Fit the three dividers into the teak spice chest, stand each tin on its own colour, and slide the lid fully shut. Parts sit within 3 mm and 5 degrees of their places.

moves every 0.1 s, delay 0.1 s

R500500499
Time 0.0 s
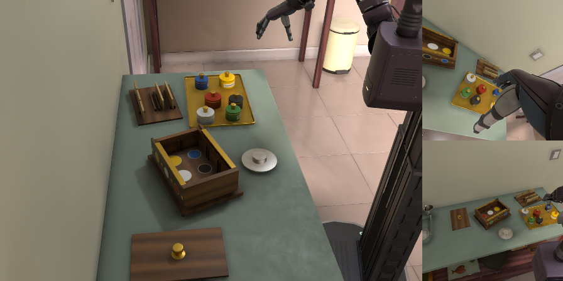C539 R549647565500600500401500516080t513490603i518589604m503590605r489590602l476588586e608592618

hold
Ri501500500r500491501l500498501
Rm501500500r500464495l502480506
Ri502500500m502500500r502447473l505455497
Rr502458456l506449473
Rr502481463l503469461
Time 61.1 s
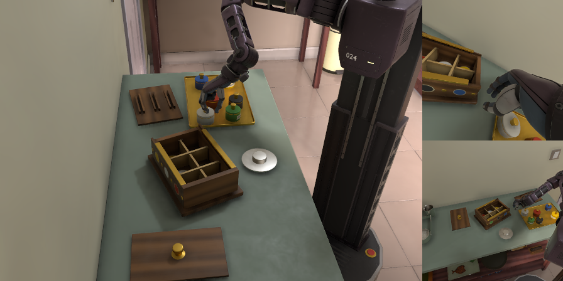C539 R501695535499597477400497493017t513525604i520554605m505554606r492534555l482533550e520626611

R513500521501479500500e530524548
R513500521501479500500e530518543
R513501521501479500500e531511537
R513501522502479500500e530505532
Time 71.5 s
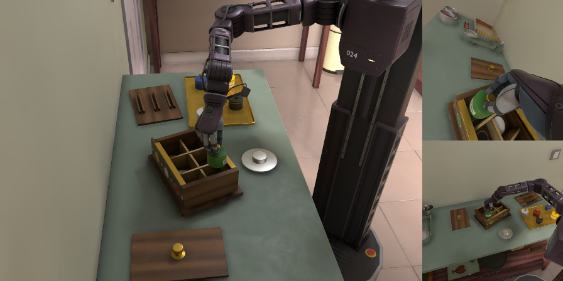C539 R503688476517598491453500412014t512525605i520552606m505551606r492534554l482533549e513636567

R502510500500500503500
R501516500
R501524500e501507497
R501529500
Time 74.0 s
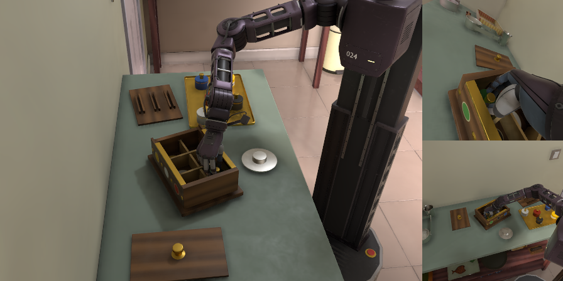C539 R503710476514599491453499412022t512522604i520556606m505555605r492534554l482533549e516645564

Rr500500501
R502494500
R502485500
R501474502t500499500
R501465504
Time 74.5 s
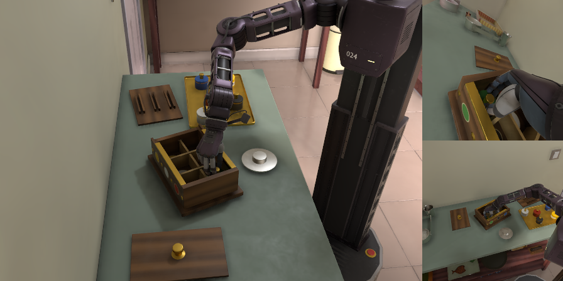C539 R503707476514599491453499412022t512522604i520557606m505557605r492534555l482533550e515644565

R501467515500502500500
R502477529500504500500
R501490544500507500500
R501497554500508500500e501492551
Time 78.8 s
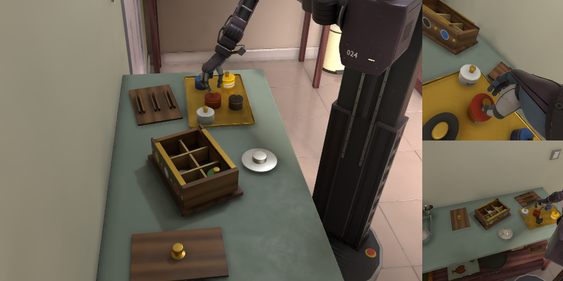C539 R501708586508598483410500456028t512519604i520560606m505559605r492534555l482533550e551623643

R501511499
R501506499
R501502499
hold
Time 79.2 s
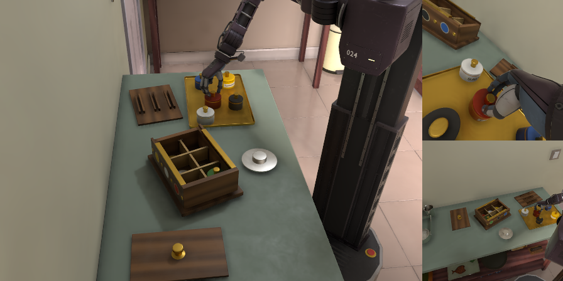C539 R501712586508598483410500456028t512519604i520560606m505560605r492534555l482533550e550626643

hold
Rt500505500i500494500m500495500
hold
Rt500505500i500494500m500495500
Rt500504500m500496500
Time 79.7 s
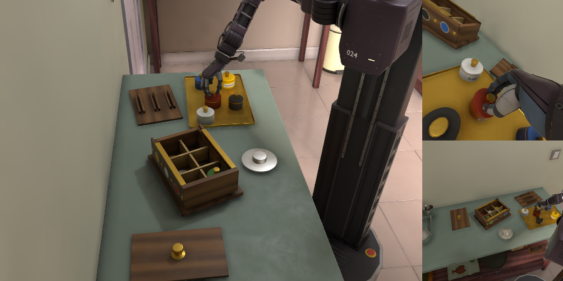C539 R501712586508598483410500456019t512523604i520554606m505555605r492534555l482533550e550625643

Ri499497499m500498499
Rt501507498i499495498m500496498r500500499l501500499
R500494499t501513496i499492498m500493497r500500497l501500498
R500485499t502514495
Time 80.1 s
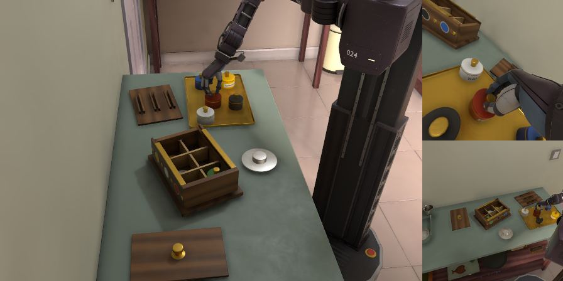C539 R501712587508598483410500456012t513527604i520551605m505552605r492534554l482533549e550625643

R501472498500501500500t501513496i499493498m500493498l500500498
R501458498500503500500r500500498l500500498
R500449493500505500500t501510497r500500498
R499449483501506500500t501508497i499495498m499496498r500500498l500500498e508476500
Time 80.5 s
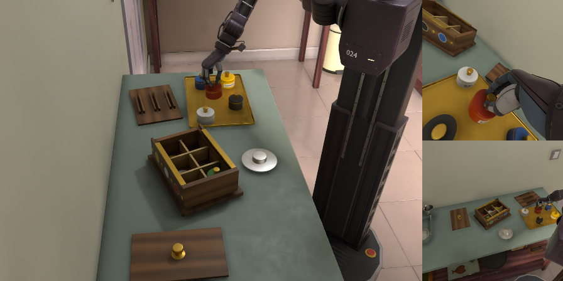C539 R500697586507598482408500460011t513527604i520550605m506551605r492534551l482533546e554614644

R497459468500507500500t501506499i499496499m499497499r500500498
R496475454500507500500t501505499i499497499m500498499r500500498l500501498
R494489444500507500500r500501498
R492496439500507500500t500505499
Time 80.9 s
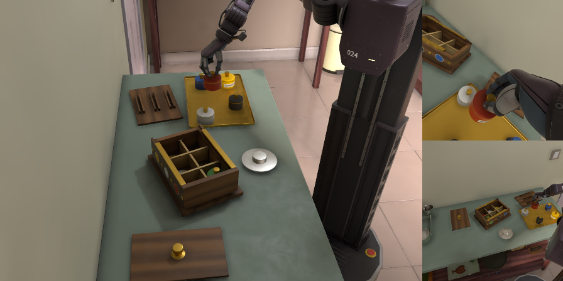C539 R500686573506598482405500468012t513526604i520551605m505551605r492534549l482534544e552614643

R492499438500508500500t500504499i500498499m500498499r499502500
R494500440500508500500t500503499i500498500m500499500r499501501l500500501
R494500440500508501500i500499500
R494500440500508501500r500500501
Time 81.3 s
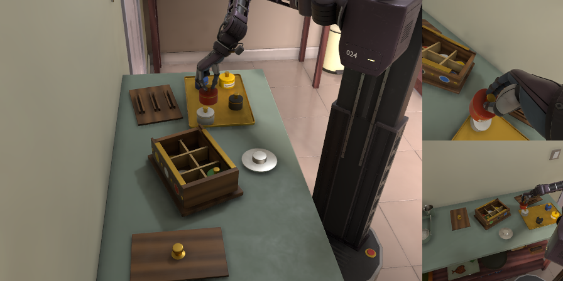C539 R496685549505598482402501478013t512526604i520551605m505552605r491535549l482534544e533624629

R494500440500509500500r500499501l501499501
R494499439500509500500t501502499r500499501
R495499440500508500500r500500501l500500501
R495500440500508501500t501504499r500500501l500500501e481509438
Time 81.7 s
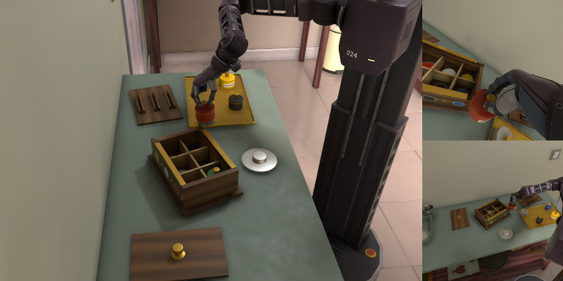C539 R493686522503598481400501491014t513525604i520551605m505552605r491534550l482534546e517635601

R495500441500508501500t501508499i499496499m500497499e485497435
R494499441500508501500t501512497i499494498m499495497r500501498l500501499e490490434
R495499441500507500500t501510497e496487433
R495499440500507500500t500507498m500496498l500501498e502484432
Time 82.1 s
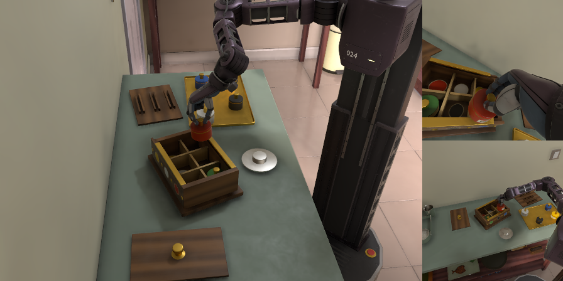C539 R491686499500598482400501502011t513528604i520550605m505551604r491535549l482535545e513633574

R495499442499507501500t500505499i499496499m500497500r500500498e507480434
R496500445499506501500t500504499i499497499r500500499e513482437
R496501452500505501500m500498499
R497502460500504501500t500503499i499498499m500498499r500500501l501499501
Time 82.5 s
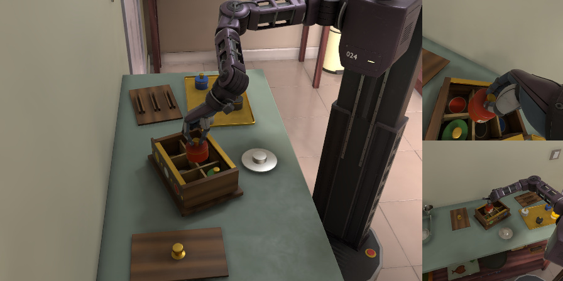C539 R488686479499598481400500510012t512526604i520550605m505551605r491535548l481535544e516627554

R498505472500503500500t500502500i500499500r500499502
R499503482t500502500m500499500r500499503l501499502
R500502491e507491486
R501500497499500501500t500502500r500500502l500500502e503489492
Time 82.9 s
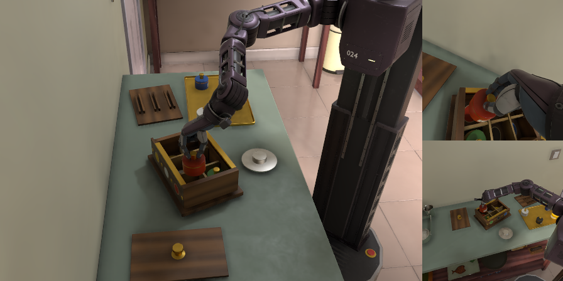C539 R487688468498598482401501513013t512525605i520551605m505552606r492534551l482534546e522628538

Rr500500502e501494497
Rl500500502
R502499500i500499500m500499500r500500502
R502499500t500501499
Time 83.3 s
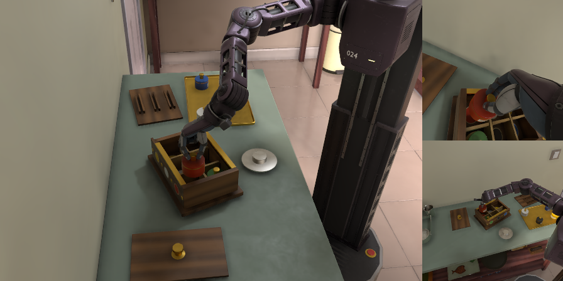C539 R487688468497598481401500514013t512525605i520551605m505552606r492534553l482534548e523626538

hold
R503499501
R503499502
Rl500499501
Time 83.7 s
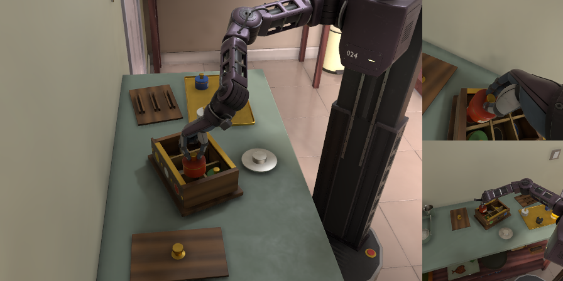C539 R488688468497598481401500514014t512524604i521550606m505552606r492534554l482534548e522626538

R501498501
hold
hold
hold
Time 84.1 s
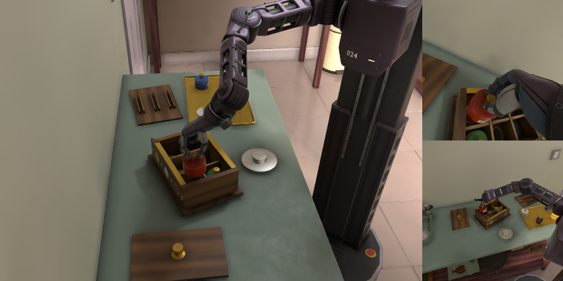C539 R487688468497598481401500514014t512524604i521550606m505551606r492534554l482533549e522626538

hold
Rt501501500
hold
hold
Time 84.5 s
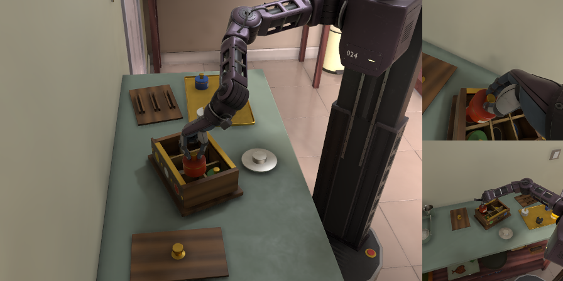C539 R487688468497598481401500514014t512524604i521550606m505551606r492534554l482533549e522626538

R501501499500500502500
R500503499501500504500
R500509499
R501515500
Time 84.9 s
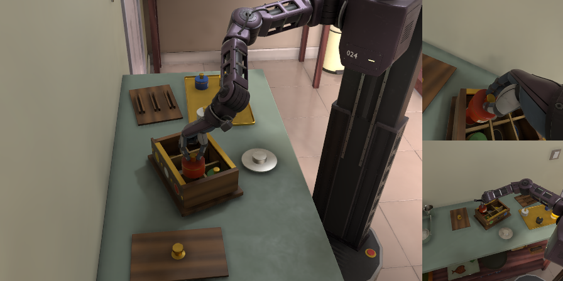C539 R487690468494598482401497514014t513524605i521550606m505551606r492534554l482533549e523627537

R501522500t500502500
R501527500
R502531500e506516493
R502530500
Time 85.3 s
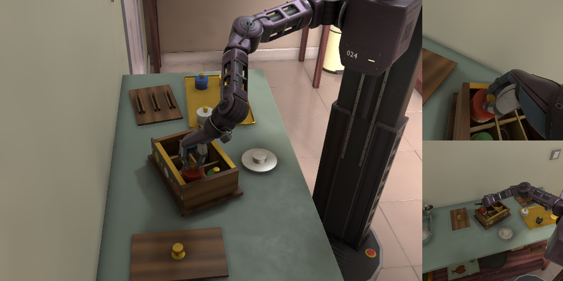C539 R486699468494598482401497514014t513524605i521550606m505551606r492534554l482533549e524632536

R502524500
R502518501
R502511501r500499501
R501506501
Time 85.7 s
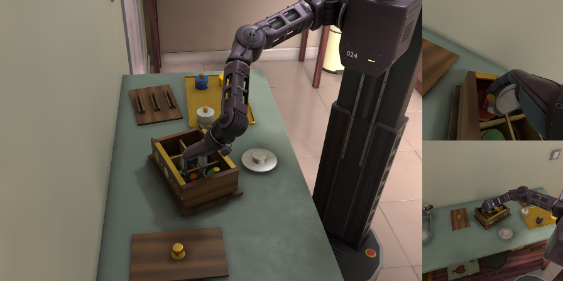C539 R487709468494598482401497514014t513524605i521550606m505551606r492534554l482533549e526639533

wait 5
Rm500500499
hold
hold
Rt500501500
Rt500499500
Rt500498500i500502500m500502501
Rt500495500i500505500m500504501
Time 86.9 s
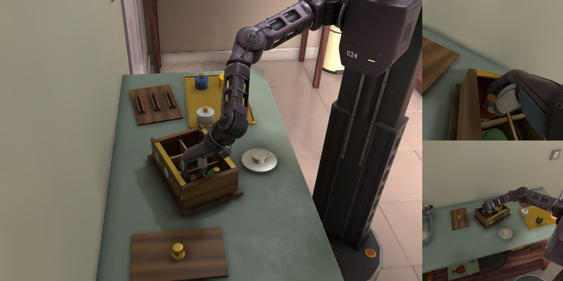C539 R487709468494598482401497514014t513524605i520550606m505551605r492534555l482533549e527639533

Ri500505500m500505500
Rt500498500i500505500
hold
Rt500501500r500500501l500500501
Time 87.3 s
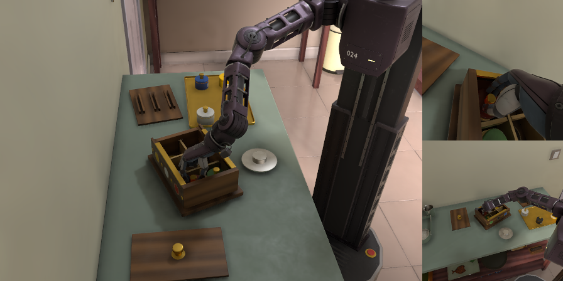C539 R487709468494598482401497514023t513520605i520556606m505556605r492534555l482533549e527639533

R502495500
R502486500
R502475501
R502465504500499500500
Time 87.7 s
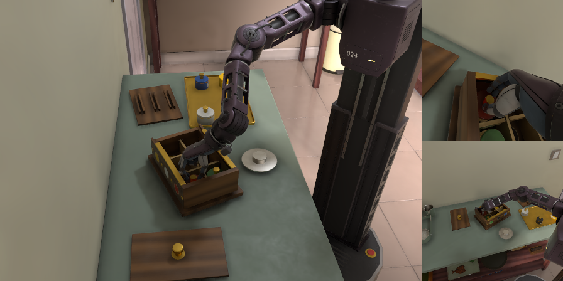C539 R487705468494598482401496514023t513521605i520557606m505557605r492534556l482533550e525636535

R506467514500496500500
R511478530501492500500e479476538
R514491544502488501500
R517497552503486501500
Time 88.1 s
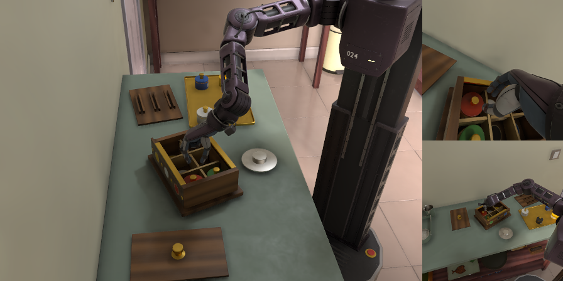C539 R489696475495598482400496506023t513521605i520557606m505557605r492534556l482533550e520629543

R519499555503484500500
R520500555503482500500e489490560
R519501556503481500500e494492561
R519501555503481500500
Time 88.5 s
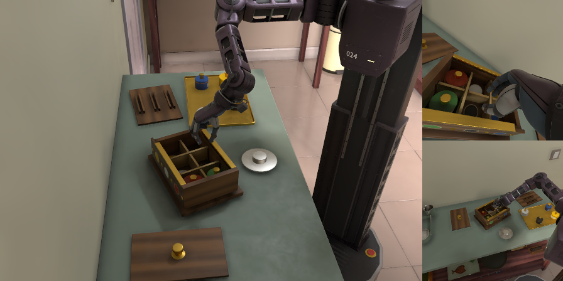C539 R496695500498599485402495480023t513521605i520557606m505557605r492534556l482533550e513624572

R520501555504481500500e503507570
R520500555504480501500e511511571
R518500554503480501500e518511571
R518501553503480501500
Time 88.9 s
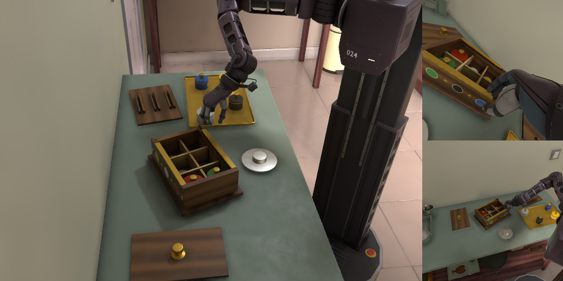C539 R503695519500599489410495458023t513521605i520557606m505557605r492534556l482533550e514626592

R518500553503481501500
R518500553504480501500
R519501554504480500500
R519501554503481500500
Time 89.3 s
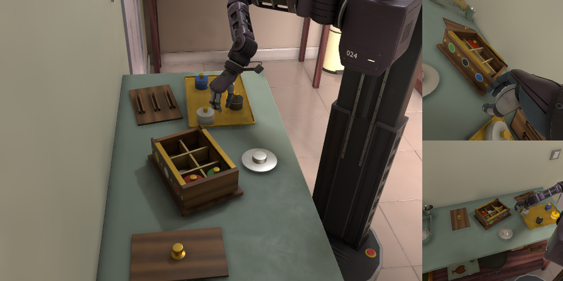C539 R510696543501600494427496432023t513521605i520557606m505557605r492534556l482533550e531631626

R519502554503482500500
R518503554503482501500
R517506552503483501500e546481531
R516509549503484501500e537473520
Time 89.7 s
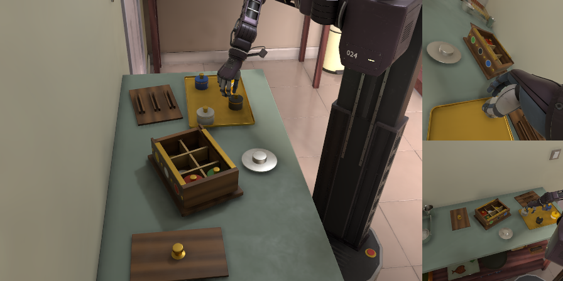C539 R517697566501600497445498416023t513521605i520557606m505557605r492534556l482533550e551627644

R514510542503487501500
R511510534502490501500
R508508524502493500500
R505506515
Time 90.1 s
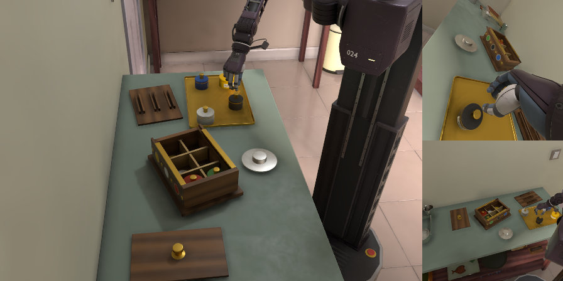C539 R522700581500600500458500409023t513521605i520557606m505557605r492534556l482533550e558616646

R503503508501499500500
hold
hold
R501501498
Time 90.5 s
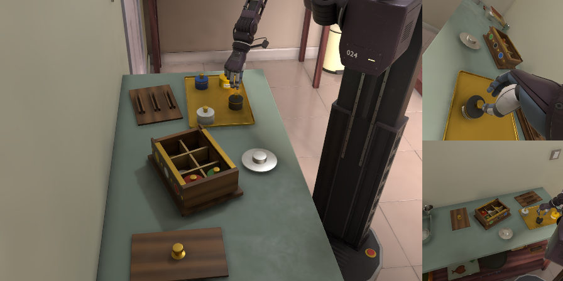C539 R522701583500600500459500409023t513521605i520557606m505557605r492534556l482533550e558613646

hold
hold
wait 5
R500500496
R500501496
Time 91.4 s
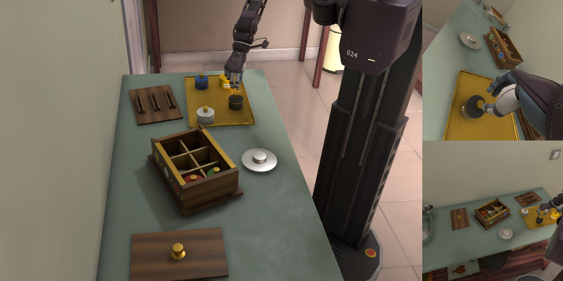C539 R522701583500600500459500409023t513521605i520557606m505557605r492534556l482533550e558614646

hold
hold
hold
R501508500t500498500i499503500m500503500
R501517501
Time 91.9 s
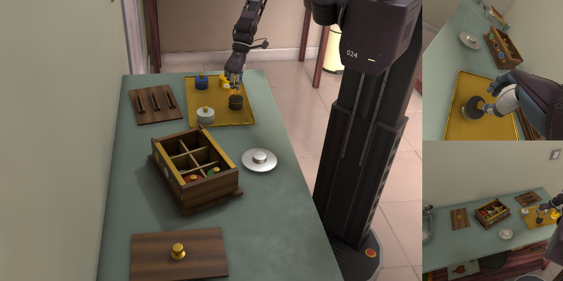C539 R522702583500600500459500409023t513521605i520557606m505557605r492534556l482533550e557615646

R501522501500499500500
R500521500
R501517499
R501512499
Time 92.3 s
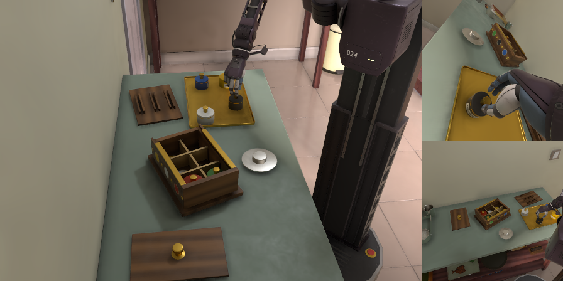C539 R522709584500600500460500409028t512520605i520560606m505560605r492534556l482533550e555619645

R501506499
hold
hold
hold
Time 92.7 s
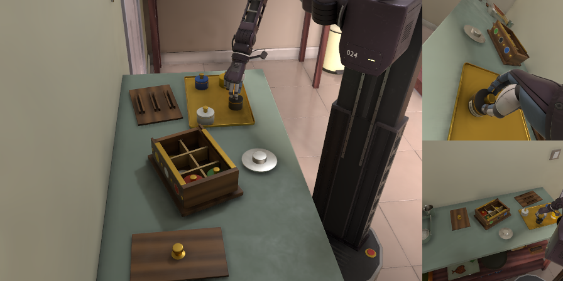C539 R522712584500600500460500409028t512519605i520560606m505560605r492534556l482533550e554621645

Rt500507500i500494500m500495500l501500500
hold
Ri500494500m500495500
Rt500503499i500498499m500499499
R501495498t501508498i500495499m500496499r500500499l500500499
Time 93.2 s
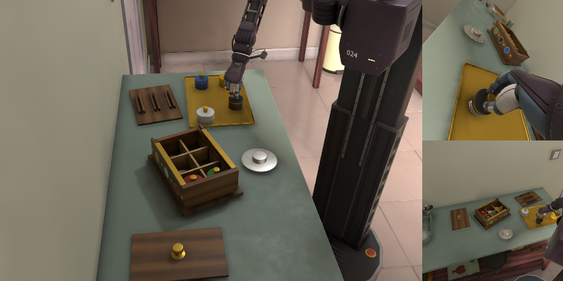C539 R522712584500600500460500409016t513526605i520554606m505555605r492534556l482533550e554621645

R501486498t501513496i499494498m500494498r500500497l500500498e504489501
R501472498t501515495i499493498m500492497e506476500
R501458498t501513496l501500498e509463498
R499450493500499500500t500509497m500494498r500500498l501501498e512464498
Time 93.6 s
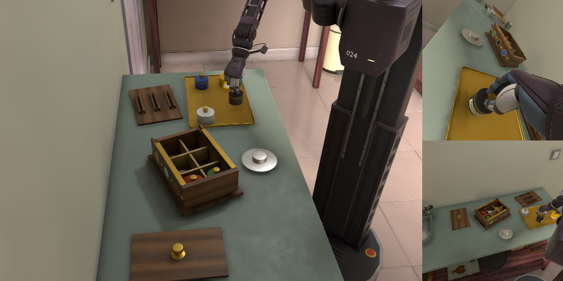C539 R522702584500600500459500409009t513530604i519551605m505553605r492533553l482533548e557613645

R497449484t500507498r500500498
R493459471499498500500t500506498i500496499m500496499r500500498l500500498
R488475457500498500500t500505498i500498499m500497499r500500498l500500498
R483489446500498500500t500504499i500499500m500498499r500500498
